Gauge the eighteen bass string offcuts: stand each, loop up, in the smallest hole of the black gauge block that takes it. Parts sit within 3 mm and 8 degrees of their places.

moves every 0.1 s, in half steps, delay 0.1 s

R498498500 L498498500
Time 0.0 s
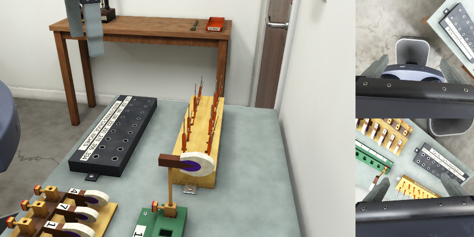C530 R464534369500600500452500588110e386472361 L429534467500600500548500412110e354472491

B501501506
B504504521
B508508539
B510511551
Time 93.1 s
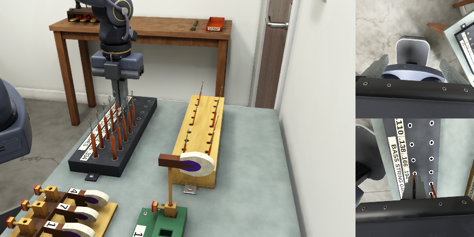C530 R466587420500600500598500482003e422476381 L421534488500600500562500422110e344472499

hold
R498500500500500500521
hold
hold
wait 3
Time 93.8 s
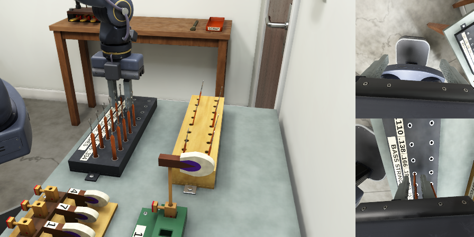C530 R466588420500600500598500482024e422477381 L422534488500600500562500422110e344472499

hold
hold
R498484500
R498466500
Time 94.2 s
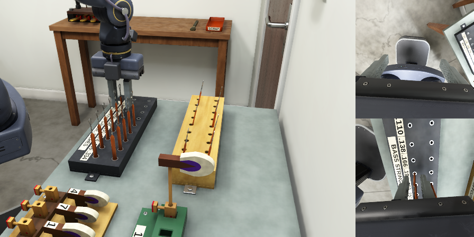C530 R466587420500600500598500482024e421476381 L422534488500600500562500422110e344472499

R498438500
R500416498
R514404495
R533408490
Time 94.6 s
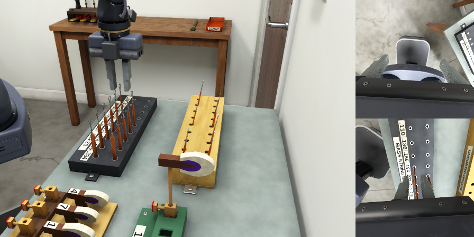C530 R467571419500600500598500481024e412474379 L421534488500600500562500422110e344472499

R559422482
R582438471
R596460466
R604474465e568522506
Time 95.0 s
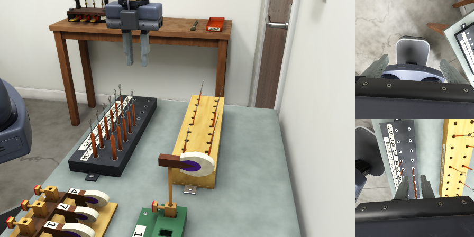C530 R483557414500600501598501482024e417475380 L422534488500600500562500422110e344472499

R604490465
R605502463
R604516467
R600530468
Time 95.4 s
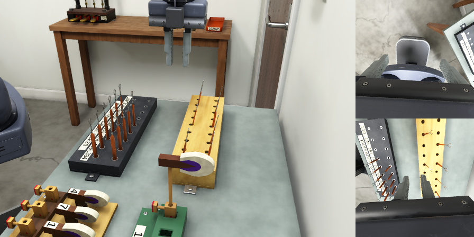C530 R507557406499600501598501482024e434483381 L422534488500600500562500422110e344472499

R586546471
R570562476
R541578487
R516586495
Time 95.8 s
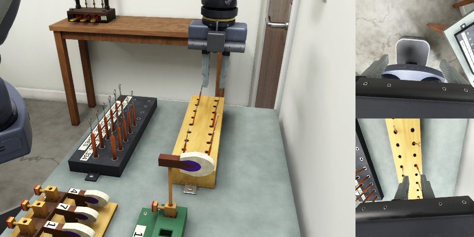C530 R522571401499600500598501482024e448493383 L422534488500600500562500422110e344472499

R500580498e520524493
R496570502e518522493
R498548502
R498528502
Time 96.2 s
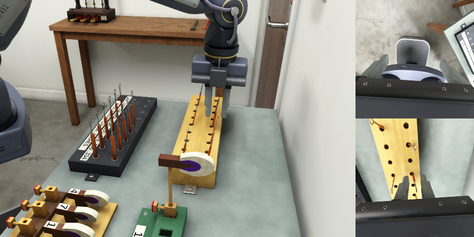C530 R522586401499600500598501482024e452498382 L422534488500600500562500422110e344472499

R496512500
hold
R498498500
hold
R498498502500500498493
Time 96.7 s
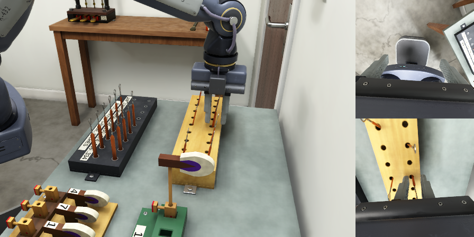C530 R522588401500600500598500481024e452498382 L422534488500600500562500422110e344472499

R490496503
R484496503
hold
hold
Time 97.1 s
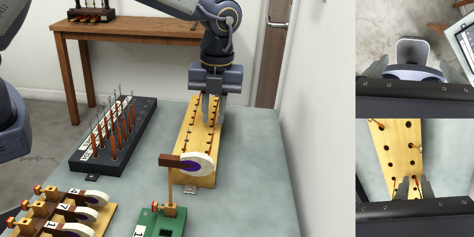C530 R520587401501600500598500482017e451497382 L421534488500600500562500422110e344472499

hold
R496498500500500500483
hold
hold
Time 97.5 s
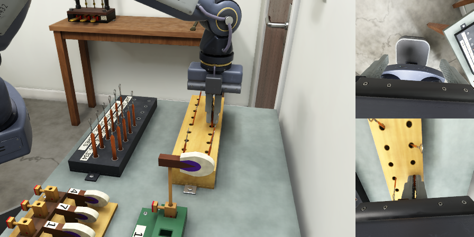C530 R520587401500600500598500482003e451496382 L422534488500600500562500422110e344472499

hold
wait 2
R498484502
R498468502
R498442500
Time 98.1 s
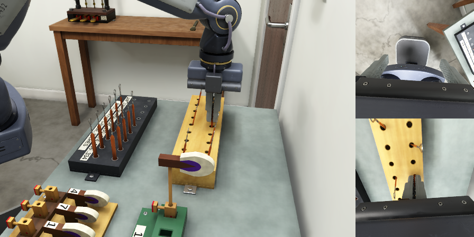C530 R520584401500600500598500481003e450495382 L422534488500600500562500422110e344472499

R498420500
R496400500
R492396501
R480402507
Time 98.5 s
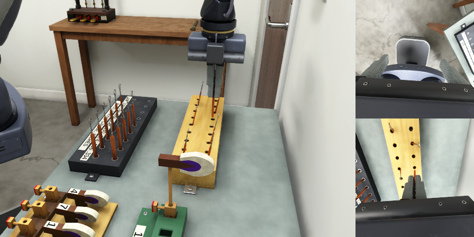C530 R520565401501600500598499482003e445490383 L422534488500600500562500422110e344472499

R463424512
R441454520
R422482527
R410510534
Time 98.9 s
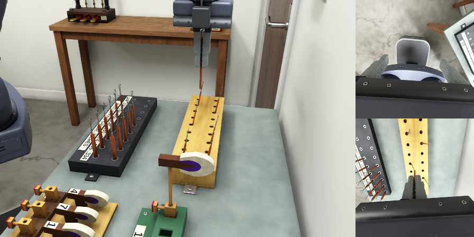C530 R509555406501600500598499482003e434482382 L422534488500600500562500422110e344472499

R406532534
R406548534
R410556532
R418560529
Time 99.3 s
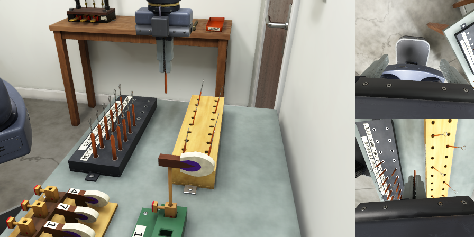C530 R489564413501600500598499481003e423477381 L421534488500600500562500422110e344472499

R424564527
R443558520
R459550515
R478538507e514508497
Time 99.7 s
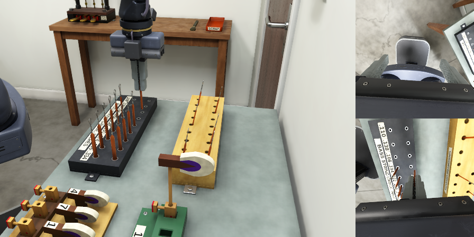C530 R477577418501600500598500482003e422476381 L422534488500600500562500422110e344472499

R490526501
R498512500
hold
hold
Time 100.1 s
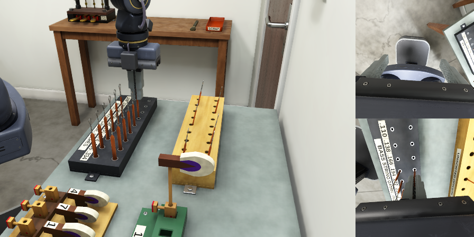C530 R476581418500600500598500482003e423477380 L422534488500600500562500422110e344472499

hold
R498500500
R498502500
R498506500
R498508500
R498512500
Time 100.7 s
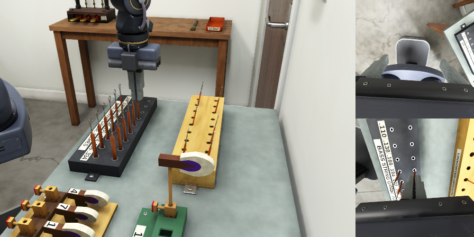C530 R476582418500600500598500482003e424478381 L422534488500600500562500422110e344472499

R496516500
R498518500
R498516500
R498514500
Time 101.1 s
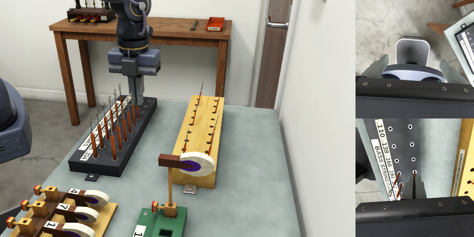C530 R476585418500600500598500481003e427479381 L422534488500600500562500422110e344472499

R498510500
hold
R498500500
hold
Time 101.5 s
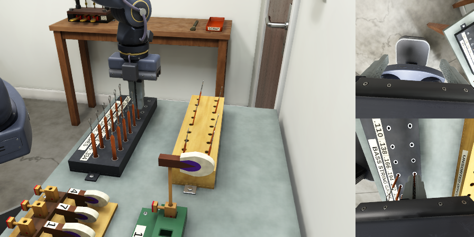C530 R476587418500600500598500482003e427479381 L421534488500600500562500422110e344472499

hold
R498500500500500500521
hold
hold
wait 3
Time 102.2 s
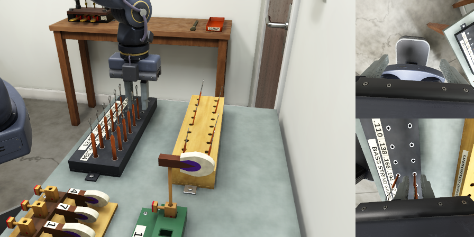C530 R476588418500600500598500482024e428479381 L422534488500600500562500422110e344472499

hold
hold
R498484500
R498468500
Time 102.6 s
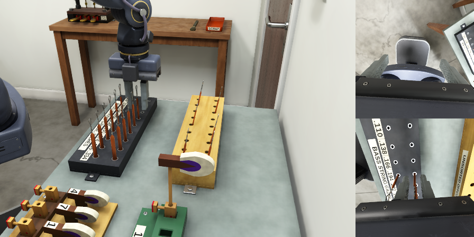C530 R476587418500600500598500482024e427479381 L422534488500600500562500422110e344472499

R498442500
R500420496
R507406484
R516406469
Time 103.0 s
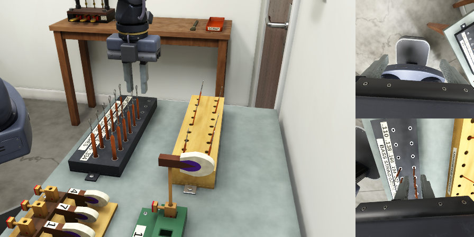C530 R477571417500600500598500482024e418475380 L421534488500600500562500422110e344472499

R530418446
R541438426
R550462415
R552480409
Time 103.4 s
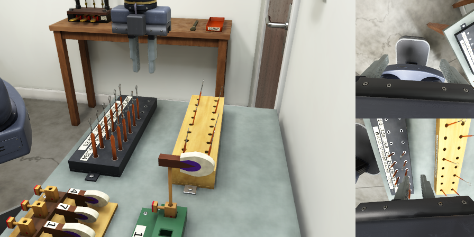C530 R485558402500600501598500482024e415474378 L421534488500600500562500422110e344472499

R554496405
R554508407
R552522411
R550534413
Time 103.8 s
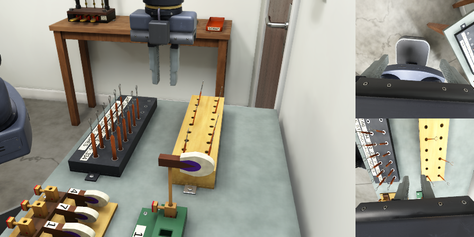C530 R497559382500600501598500482024e422478378 L422534488500600500562500422110e344472499

R541548428
R532560444e545530483
R516570471
R505576488
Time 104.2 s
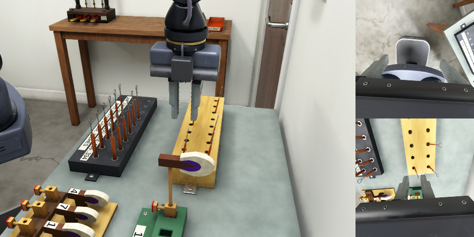C530 R504572370500600501598500482024e432484375 L422534488500600500562500422110e344472499

R498572500
R496564502
R498546500
R498526500
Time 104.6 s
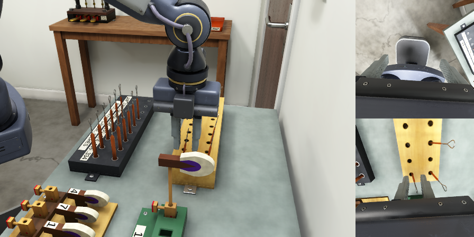C530 R505586370500600500598500482024e437487374 L422534488500600500562500422110e344472499

R498510502
R496502502
hold
hold
R490498501500500500492
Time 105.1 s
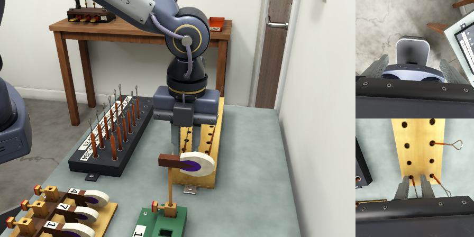C530 R504588370500600500598500482024e438488374 L422534488500600500562500422110e344472499

R484498503500500500476
R486496503
hold
hold
